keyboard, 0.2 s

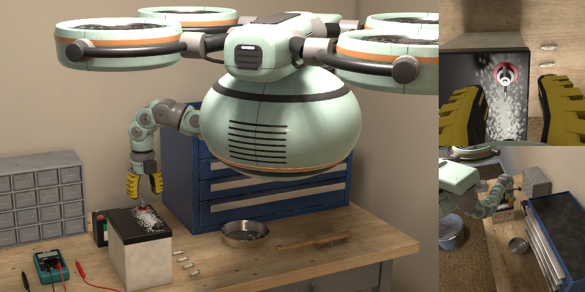R -211 641 1620, 1 100 0, 86 -1 52, 48. Camera 1754, 0 30 95, 100 0 0

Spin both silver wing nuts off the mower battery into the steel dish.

> a5 r1 s1 e2 x1
